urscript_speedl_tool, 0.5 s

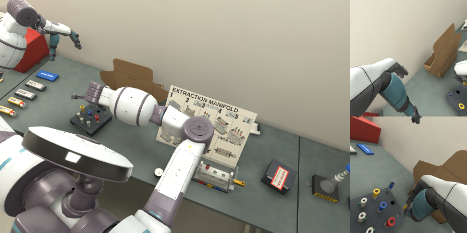R -255 958 852, 0 100 5, 5 -5 100, 0, tips 21 44 153, 24 73 155, 9 54 84. L -436 742 986, 0 100 0, -62 0 -79, 119, tips 21 13 152, 30 -130 154, 6 -130 154. Camera 1063, 8 76 65, 99 -11 0

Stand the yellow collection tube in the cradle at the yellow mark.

speedl(in_tool([-0.019, -0.006, -0.070, 0.01, -0.01, -0.02]), a=5) # right
rq_move(255) # right
set_thumb([0.000, 0.000, 0.000]) # right
set_index([0.000, 0.000, 0.000]) # right
set_middle([0.000, 0.002, -0.006]) # right
speedl(in_tool([0.000, 0.000, 0.000, 0.00, 0.00, 0.00]), a=5) # left
rq_move(0) # left
set_thumb([0.000, 0.000, 0.000]) # left
set_index([0.000, 0.000, 0.000]) # left
set_middle([0.000, 0.000, 0.000]) # left
